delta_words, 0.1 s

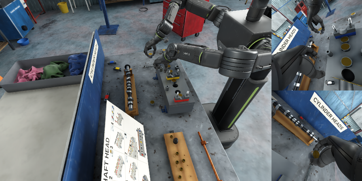R 51 598 893, -1 100 0, -100 -1 -5, 23, tips 13 21 104, 20 56 105, 5 57 105, -8 35 47, -18 35 43. L 104 595 719, 2 100 -1, 73 -2 -68, 43, tips 13 -11 105, 20 -67 106, 5 -67 106, -8 -34 55, -18 -32 49. Base. Camera 773, -6 73 68, 100 9 0

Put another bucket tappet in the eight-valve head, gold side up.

R right 44 up 35 near 64 tipright 1 close 14t501519495i499493498m500490496r499501499l500500500 L left 27 down 18 near 51 tipaway 1 cw 22 tipleft 1 close 1t500500500i500500500m500500500r500500499l500499501 B500500500
